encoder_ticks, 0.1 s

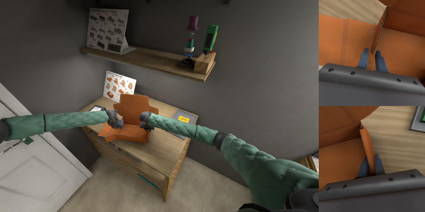R joints 44 24 -68 92 35 -87 79, 765 -26 43, 22 -8 -97, -32 -95 0, 15. L joints 74 40 -109 89 63 -49 44, 830 216 45, 26 -8 -96, -32 -95 -1, 20. Torso joints 944. Base. Camera 151 -12 851, 74 -12 -66, -16 -99 0
2545,2318,1269,3093,2443,1055,2942,15,2889,2506,809,3066,2764,1493,2545,20,944,0,0,2048

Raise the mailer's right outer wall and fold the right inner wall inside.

2537,2316,1259,3081,2410,1078,2952,15,2929,2542,807,3133,2790,1458,2523,20,944,0,0,2048
